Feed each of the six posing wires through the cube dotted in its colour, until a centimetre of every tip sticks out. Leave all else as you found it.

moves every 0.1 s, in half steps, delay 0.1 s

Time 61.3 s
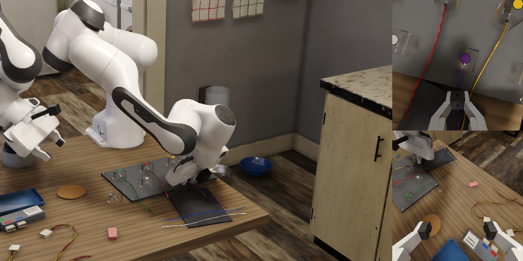C523 R416687647575564485480500402080e315579694 L502727686465588531567500575000e421622699

L494500508
L494498508500502500500
L494498508
L494500508502504500500
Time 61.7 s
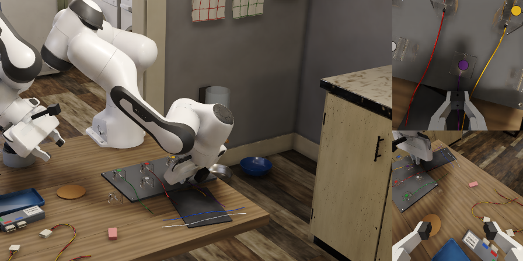C523 R416687647575564485480500402080e315579694 L501727688465588531567500574000e419621700

L494502510
L492500508500504502500
L494500508500504502500
L494500506502504500500
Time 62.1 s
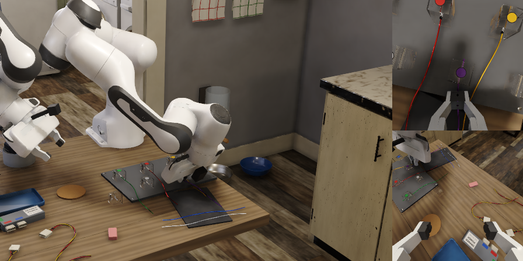C523 R416687647575564485480500402080e315579694 L499727690465588533569500572000e418620701

L494500506502504500500
L496500504
hold
L500500500500500500514
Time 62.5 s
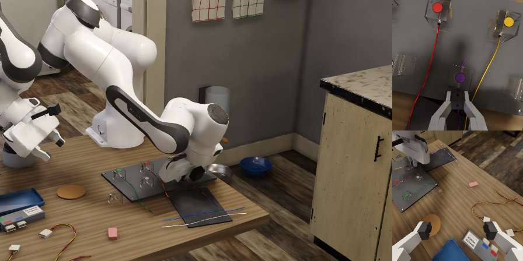C523 R416687647575564485480500402080e315579694 L498727691466588534571500571000e417620701

L500498500
hold
hold
hold
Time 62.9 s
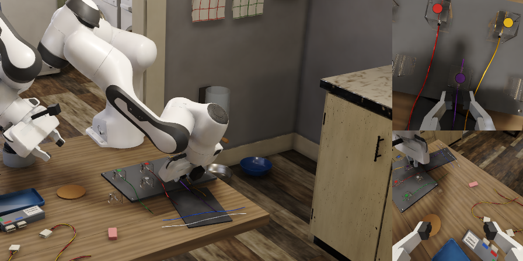C523 R416687647575564485480500402080e315579694 L498727691466588534571500571014e417620701

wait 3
L502496498
L502490498e498500500
L504484494500498500500e500498502
L504482488500494502500e506494500
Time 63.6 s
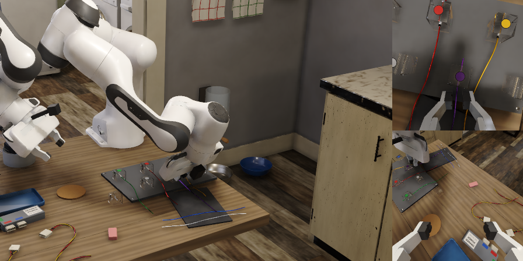C523 R416687647575564485480500402080e315579694 L499726691466588534571500571014e417620702

L502482480502486504500e514494496
L500484472504480504500
L498488464504474504500
L497494460504468506500
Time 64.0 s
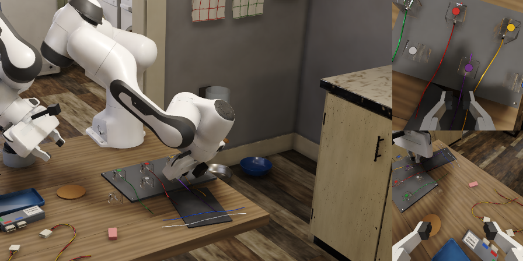C523 R416687647575564485480500402080e315579694 L499722686460586531562500579014e419619701

L497498458504466508500
L499498456502466508493e532502488
L501500454502464506500e528504490
L501500452502464506500e530502490
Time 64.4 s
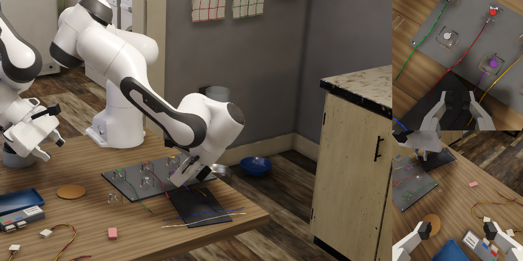C523 R416687647575564485480500402080e315579694 L498721676449583522539499592014e426618699

L501500452500466508500e532500492
L503500454500466508500e530500492
L501502454500466508500e526500494
L501502452498466508500e524500496
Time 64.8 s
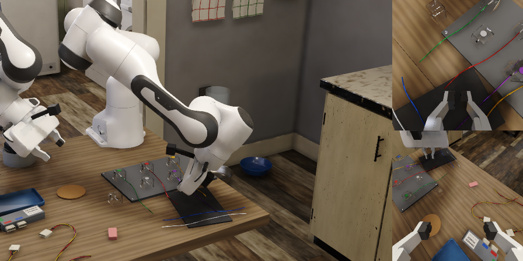C523 R416687647575564485480500402080e315579694 L499721665440580508512499599005e433619697

L503500454498466508500e520498496
L503500454498464508500e518498498
L501500452498464508500
L503502454498466506500
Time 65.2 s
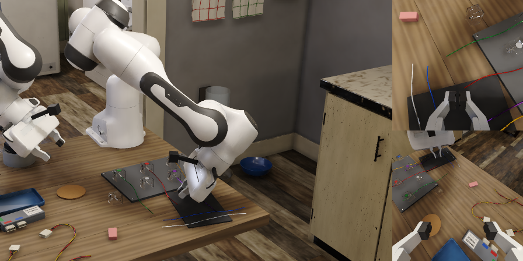C523 R416687647575564485480500402080e315579694 L499722655436576491485499599005e437619696

L503508456496468506500
L503512458496468506500
L502516464496472504500e502508496
L502520472496478502500
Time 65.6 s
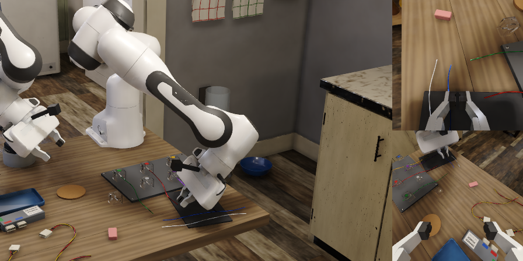C523 R416687647575564485480500402080e315579694 L500724644437572472459500591005e440619696

L500520484498486502500
L500514492498492502500
L500508496
hold
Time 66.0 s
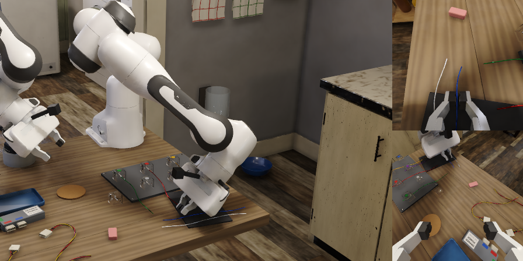C523 R416687647575564485480500402080e315579694 L500727642438571467453500588005e441621695

L500500500
hold
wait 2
L496506498
L494512496
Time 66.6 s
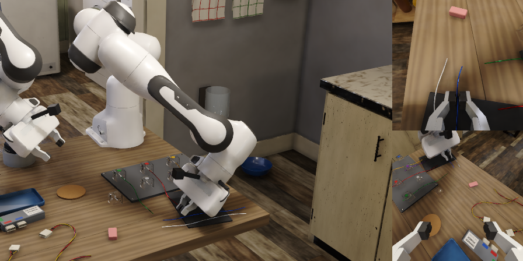C523 R416687647575564485480500402080e315579694 L500727641438571467453500588005e441621695

L494516496
L496516498
L498514498
hold
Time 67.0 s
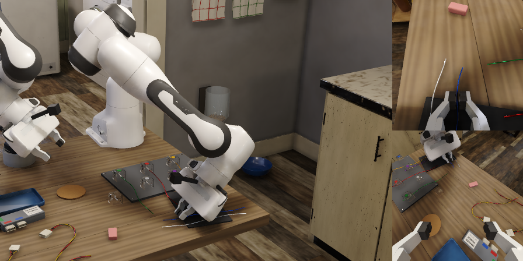C523 R416687647575564485480500402080e315579694 L498731641438571467453500588005e441622694

L500502500
L500502500500500498497
L498502500
hold
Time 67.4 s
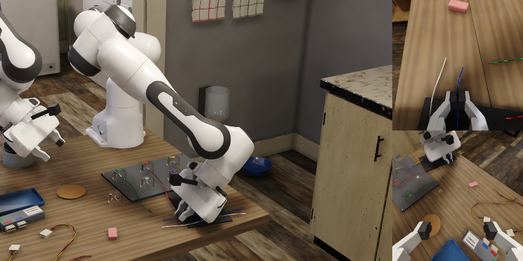C523 R416687647575564485480500402080e315579694 L498731641438571467453500588000e441623694

hold
L498500498
L492498496
L480496494e484498502
L460496485e470494506
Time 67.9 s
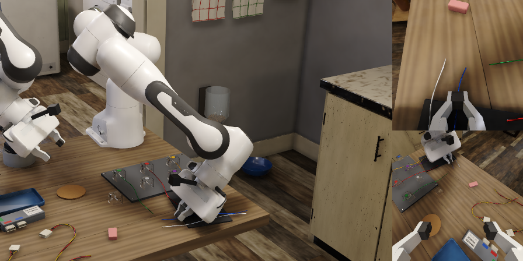C523 R416687647575564485480500402080e315579694 L498731640438572467453500588000e441623694

L442496479e462488509
L428496473e458486513
L422496471e456484515
L422492473e456484517
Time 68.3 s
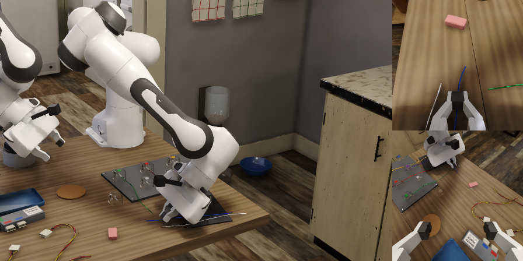C523 R416687647575564485480500402080e315579694 L486730636438571467453500588000e433620696

L430482475e462480519
L444470479500500500500e470474522
L460462485e478472522
L476464490e486476518
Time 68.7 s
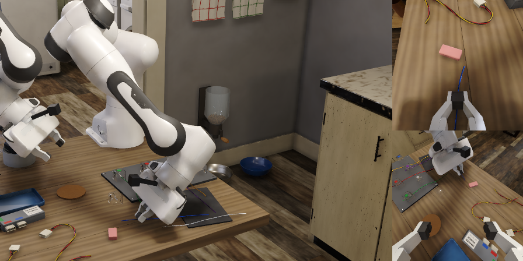C523 R416687647575564485480500402080e315579694 L471726631438571467453500588000e424616701

L486476494e492484512
L494490498
L498496500
hold
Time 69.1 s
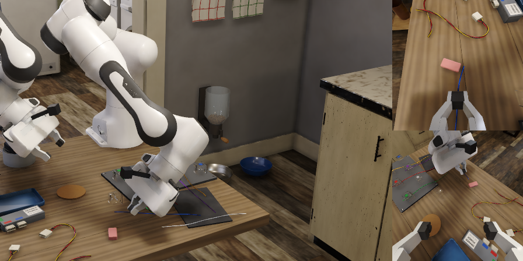C523 R416687647575564485480500402080e315579694 L467721629438572467453500588000e422612703

hold
hold
hold
hold
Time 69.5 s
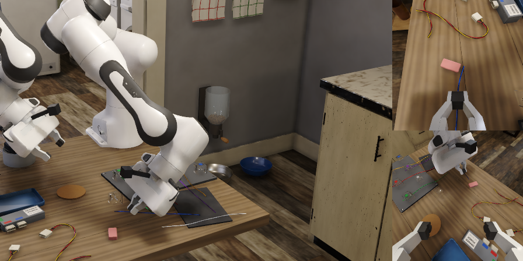C523 R416687647575564485480500402080e315579694 L467721629438571467453500588000e422612703

hold
hold
hold
hold
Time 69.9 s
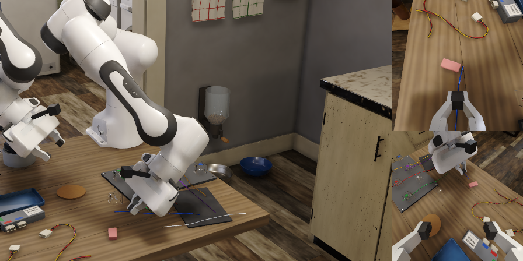C523 R416687647575564485480500402080e315579694 L467721629438571467453500588000e422612703

hold
hold
hold
hold
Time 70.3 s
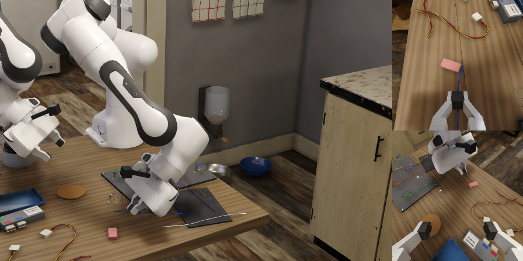C523 R416687647575564485480500402080e315579694 L467721629438571467453500588000e422612703

hold
hold
hold
hold
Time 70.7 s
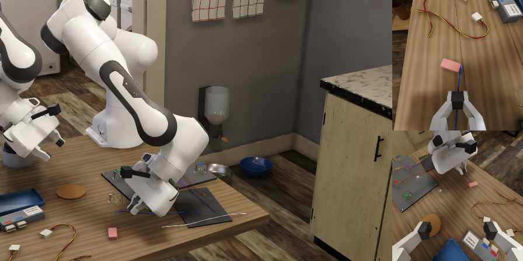C523 R416687647575564485480500402080e315579694 L467721629438571467453500588000e422612703

hold
hold
hold
hold
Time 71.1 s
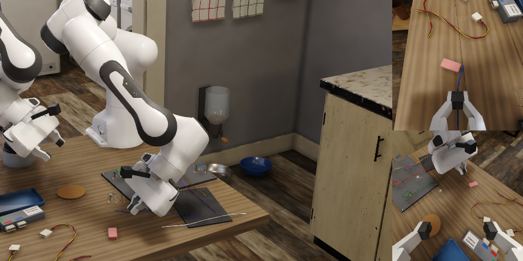C523 R416687647575564485480500402080e315579694 L467721629438571467453500588000e422612703

hold
hold
L506500508500504500500
L516502518502510498500
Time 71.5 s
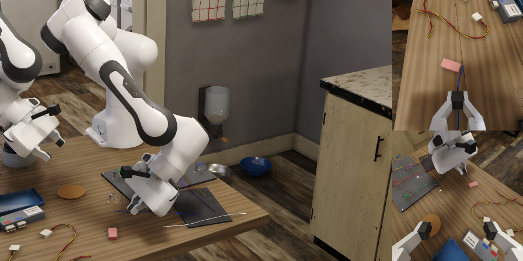C523 R416687647575564485480500402080e315579694 L467721629438571467453500588000e422612703

L530502532502516496500
L539504547502524496500e518510488
L553506561502532496500e522516484
L557506569502536494500e526516484
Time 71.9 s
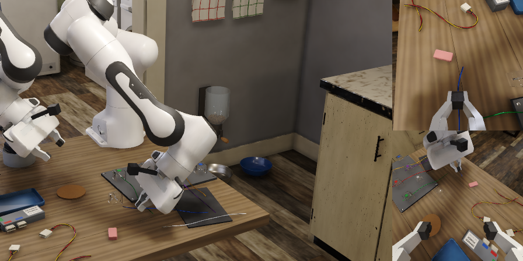C523 R416687647575564485480500402080e315579694 L473721636437573475464500593000e425612702

L561504571502536494500e528514484
L561504571502538494500e526516486
L563504571502538492500e524518486
L561504569502538492500e522518488
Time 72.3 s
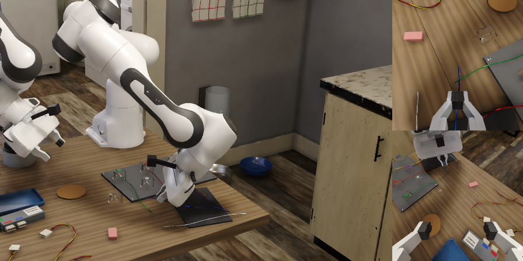C523 R416687647575564485480500402080e315579694 L486722652436577494492501600000e430616699

L563504569502538494500e520518488
L563504571500538494500e520518488
L563504571500538492500e516516490
L563502571500536492500e514514492
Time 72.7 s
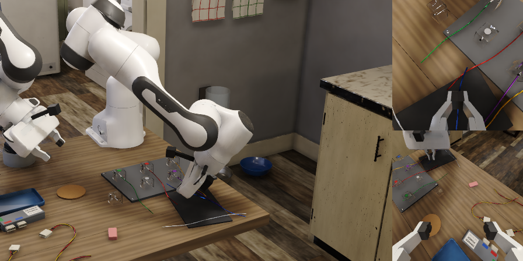C523 R416687647575564485480500402080e315579694 L500723667441580512521501598000e435619696

L561502571498536494500e512516492
L563504569498538494500e510516492
L559506567498536492500e510516494
L553508563498532492500e506514494
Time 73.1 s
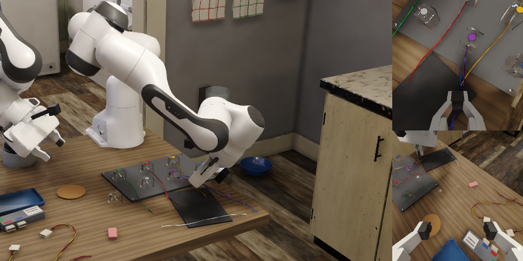C523 R416687647575564485480500402080e315579694 L514724683451583526548501588000e438622695

L541510553498524494500e506514494
L527510538500518496500
L516510524500510498500
L508508512500506498500
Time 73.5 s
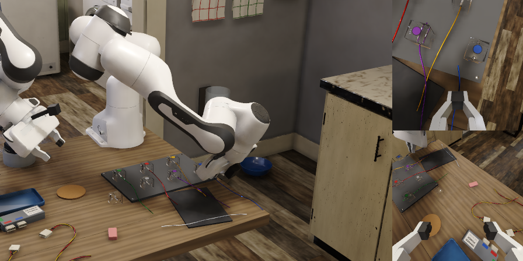C523 R416687647575564485480500402080e315579694 L523725694460585533564500576000e440625694

hold
hold
hold
hold
hold
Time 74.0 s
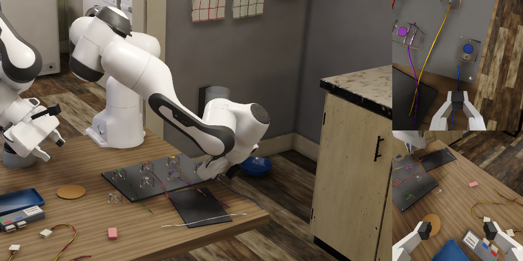C523 R416687647575564485480500402080e315579694 L524726696461586534566500575000e440625693

L498502500500504500500
L498502500500512500500
L496504498498522498500
L496504498498530498500
L496504498498532498500e472508502
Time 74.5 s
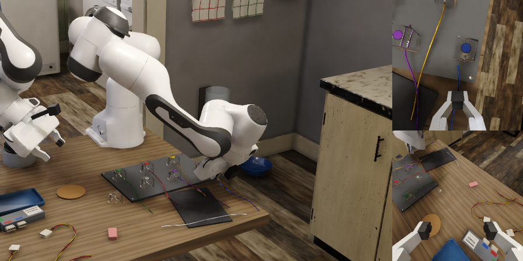C523 R416687647575564485480500402080e315579694 L524727696465586537573500568000e438625694

L496504496498530498500e470510502
L496504498500524498500
L498502500500516500500
hold
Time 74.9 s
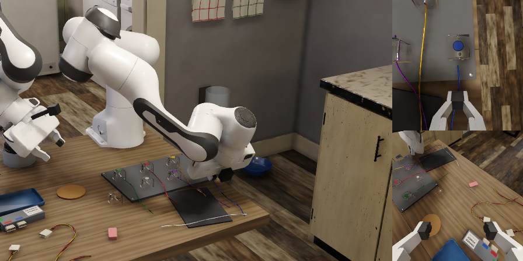C523 R416687647575564485480500402080e315579694 L523728695475587543587500550000e432627694

hold
hold
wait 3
L498500502
L496500506
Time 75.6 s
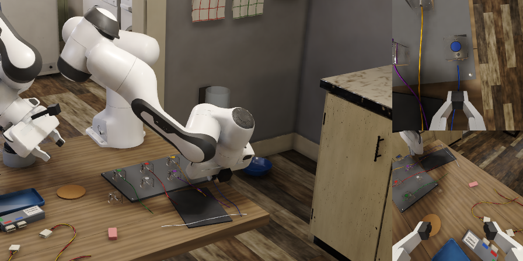C523 R416687647575564485480500402080e315579694 L523728695476587544588500548000e431627694

L494500508
L494498508
L494498508
L494500508
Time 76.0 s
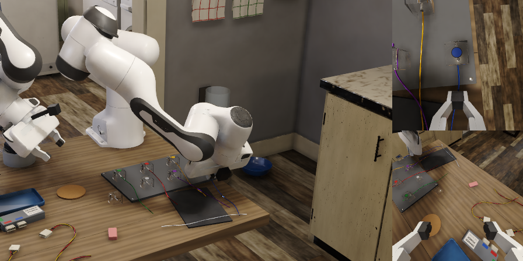C523 R416687647575564485480500402080e315579694 L521728697476587544588500548000e430626695

L494500508
L494500508
L494500510
L494500510
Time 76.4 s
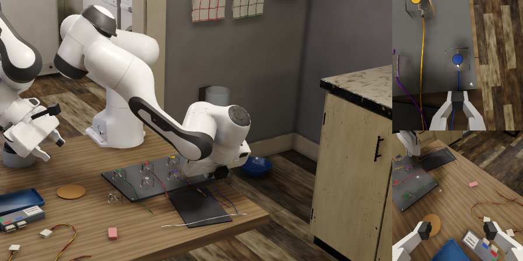C523 R416687647575564485480500402080e315579694 L520728699476587544588500548000e429625695

L494500508
L496500508
L496500510502498500500
L494500510e494506500
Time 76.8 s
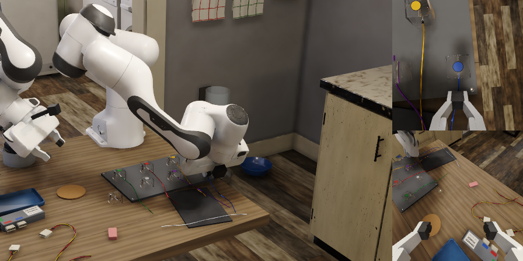C523 R416687647575564485480500402080e315579694 L519728701476587544588500548000e428624696

L494500508502498500500
L494500508502496502500
L496500510502494502500
L498502510502494502500
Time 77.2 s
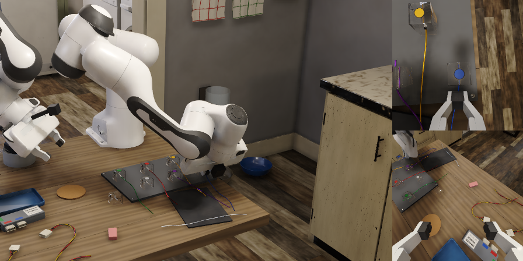C523 R416687647575564485480500402080e315579694 L518728703474586544586500550000e427625696

L496502506502496502500
L498500504
L498500502502498500500
L500500502500498500514
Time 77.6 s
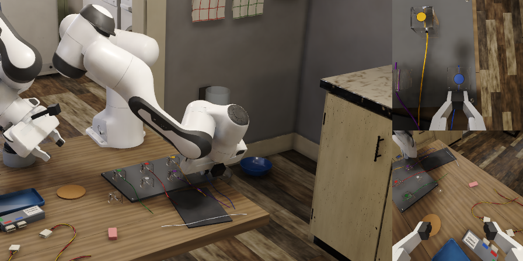C523 R416687647575564485480500402080e315579694 L517728704472585545585500553000e428625696

L500500500500500500500
L500498500
hold
L502500498
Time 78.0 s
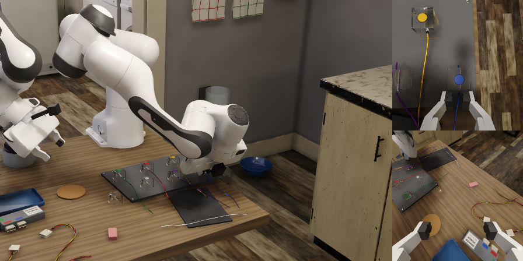C523 R416687647575564485480500402080e315579694 L517728704472585545585500553014e428625696

L502500496
L504500496
L504500494
L504502492
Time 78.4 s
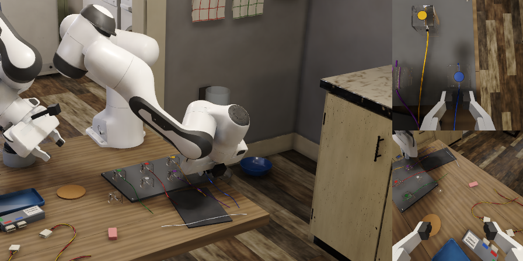C523 R416687647575564485480500402080e315579694 L518728703472585545585500553014e429625696

L506502492
L506500494
L504500494
hold
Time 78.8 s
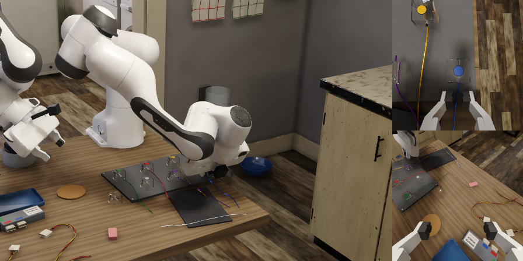C523 R416687647575564485480500402080e315579694 L519728702472585545585500553014e430625695

L502500498
hold
L500500500
hold
L500500500500504500500
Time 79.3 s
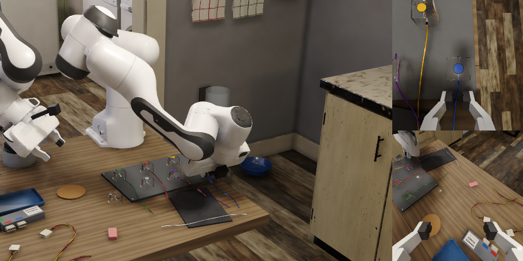C523 R416687647575564485480500402080e315579694 L519728701472585545585500553014e430625695

L498500500500514500500e486506502
L498502500500520500500e480508504
L498502500500520500500e482504504
L500500500500514500496
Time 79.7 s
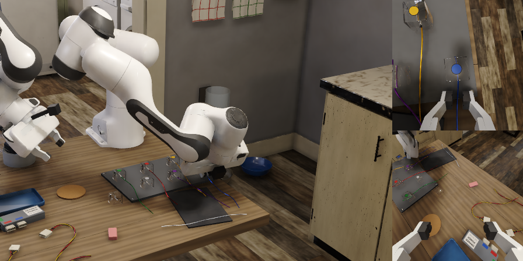C523 R416687647575564485480500402080e315579694 L519728702477585547590500543014e428626695

hold
L502500500500502500496
L500500500500500500497
hold
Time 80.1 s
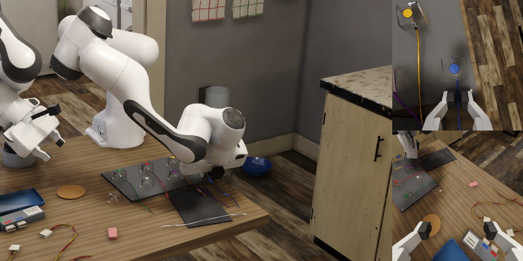C523 R416687647575564485480500402080e315579694 L519728701479585548592500539004e426626696

L498500504500500500497
L498500506
L496500508
L496500508
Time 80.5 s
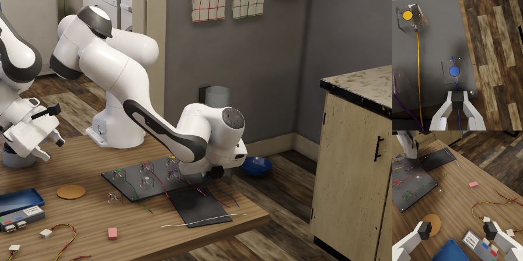C523 R416687647575564485480500402080e315579694 L518728702479585548592500539000e426626696

L496500506
L498500504
hold
L498500502500500500514
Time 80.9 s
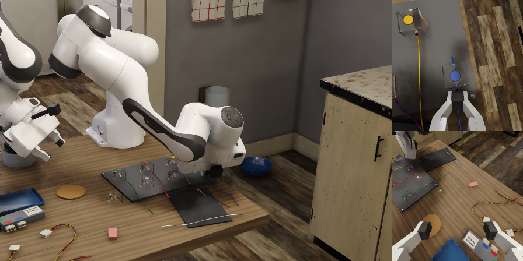C523 R416687647575564485480500402080e315579694 L518728703479585548592500539000e425625696

hold
L500498500
hold
L500500500
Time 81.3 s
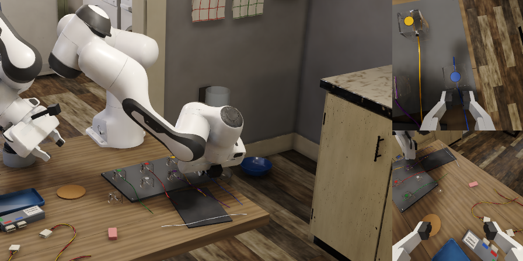C523 R416687647575564485480500402080e315579694 L518728704479585548592500539014e425625696

hold
hold
hold
hold
